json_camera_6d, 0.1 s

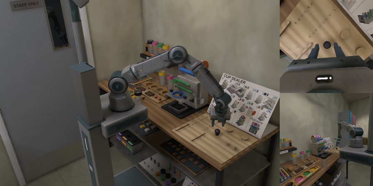R 476 192 1615, 8 68 73, 99 -1 -10, 50. Base. Camera 1785, -7 -89 -46
{"arm": {"position": [0.476, 0.192, 1.615], "rotation": [0.059, -0.735, 0.675, 0.995, -0.012, -0.101], "gripper": 0.050}, "base": [0.000, 0.000, 0.000]}

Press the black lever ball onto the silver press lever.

{"arm": {"position": [0.477, 0.192, 1.616], "rotation": [0.058, -0.735, 0.676, 0.995, -0.012, -0.099], "gripper": 0.050}, "base": [0.000, 0.000, 0.000]}
